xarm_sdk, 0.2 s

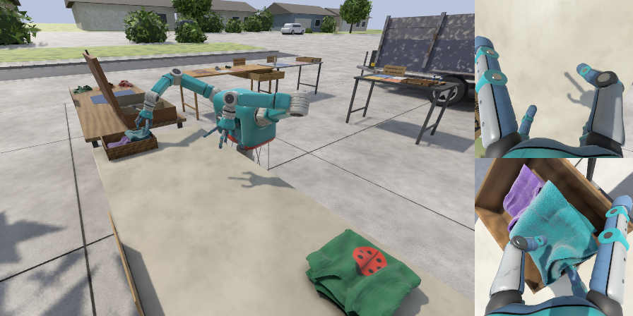R 614 -291 106, 46 0 -89, -89 1 -46, 32, tips 0 -23 123, 95 0 110, 0 23 123, -96 0 108. L 385 332 177, 26 -1 -97, -69 -70 -18, 91, tips 0 52 123, 96 0 109, 0 -52 123, -92 0 112. Base. Camera 892 1174 640, -50 -72 -49, -82 58 -1
right.set_servo_cartesian([613.7, -290.8, 105.6, -152.5, 0.1, -90.6])
right.set_gripper_position(216)
right.move_thumb(0.0, -22.6, 123.1)
right.move_index(94.7, 0.0, 110.0)
right.move_middle(0.0, 22.9, 122.8)
right.move_ring(-95.9, 0.0, 108.4)
left.set_servo_cartesian([384.6, 332.2, 177.3, -169.6, -10.6, -46.3])
left.set_gripper_position(615)
left.move_thumb(0.0, 52.5, 123.4)
left.move_index(96.3, 0.0, 108.6)
left.move_middle(0.0, -52.1, 123.4)
left.move_ring(-92.2, 0.0, 112.1)
base.move(0.0, 0.0, 0.0)

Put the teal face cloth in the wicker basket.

right.set_servo_cartesian([608.4, -291.3, 106.9, -153.6, 0.5, -90.7])
right.move_thumb(0.0, -22.4, 123.1)
right.move_index(97.0, 0.0, 107.7)
right.move_middle(0.0, 23.4, 123.3)
right.move_ring(-96.2, 0.0, 108.2)
left.set_servo_cartesian([384.7, 332.3, 177.2, -169.6, -10.6, -46.3])
left.set_gripper_position(620)
left.move_thumb(0.0, 53.4, 123.3)
left.move_index(96.6, 0.0, 108.3)
left.move_middle(0.0, -52.5, 123.4)
left.move_ring(-95.9, 0.0, 108.1)
base.move(-0.2, 0.0, 0.0)
